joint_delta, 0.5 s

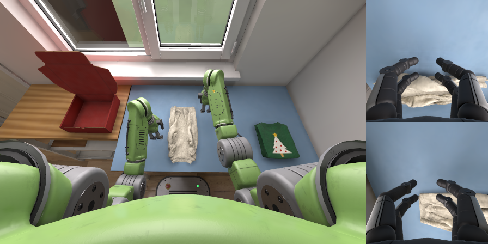R joints -8 -7 68 44 139 119 -32, 559 -131 80, 14 0 -99, -99 0 -14, 40, tips 18 -28 147, 18 28 147, -18 27 147, -18 -27 147. L joints -4 -15 28 104 126 153 -57, 404 138 45, 2 -16 -99, 100 0 2, 35, tips 18 26 146, 18 -25 146, -18 -26 146, -18 25 146. Torso joints 680. Base. Head 0 62. Camera 97 0 747, 47 0 -88, 0 -100 0

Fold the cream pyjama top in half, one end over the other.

R500501499500500500500501t500500500i500500500m500500500r500500500 L491478464536539463541501t500500500i500500500m500500500r500500500 B500500500
